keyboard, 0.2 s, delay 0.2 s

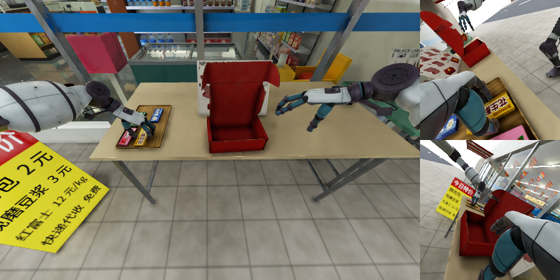R 345 366 442, -28 95 12, -87 -31 40, 119, tips 21 -14 152, 30 129 154, 5 130 155. L -350 521 502, 0 100 -1, -100 0 -2, 47, tips 21 -24 153, 30 -91 154, 6 -92 154. Base. Head 0 48. Camera 1345, 0 74 67, 100 0 0

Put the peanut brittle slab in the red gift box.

L> r22 x17 thumb 0 -1 0 index 0 1 0 middle 0 1 0
